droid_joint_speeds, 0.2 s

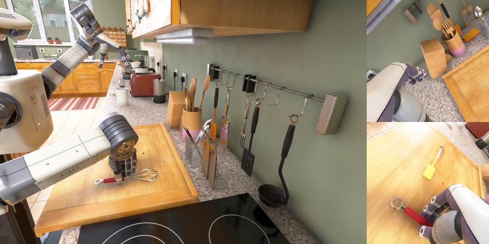R joints 53 78 -46 107 119 -84 -64, 423 -334 46, 0 0 -100, -1 100 0, 9, tips 15 32 125, 21 57 126, 4 56 125, -12 51 122, -28 53 109. L joints 132 37 -79 111 -81 102 -104, 420 99 338, 0 0 -100, -100 0 0, 96, tips 15 12 123, 21 -106 124, 4 -106 125, -13 -107 122, -28 -104 102. Torso joints 637. Base. Camera 466 -865 439, 27 89 -37, 96 -28 3

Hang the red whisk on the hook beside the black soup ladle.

[0.25, 0.05, 0.19, 0.01, 0.03, -0.12, 0.42, 1.00, 0.000, 0.000, 0.000, 0.000, 0.000, 0.000, 0.000, 0.000, 0.000, 0.000, 0.000, 0.000, 0.000, 0.000, 0.000, 0.00, 0.00, 0.00, 0.00, 0.00, 0.00, 0.00, 0.00, 0.000, 0.000, 0.000, 0.000, 0.000, 0.000, 0.000, 0.000, 0.000, 0.000, 0.000, 0.000, 0.000, 0.000, 0.000, 0.000, 0.000, 0.000, 0.00]
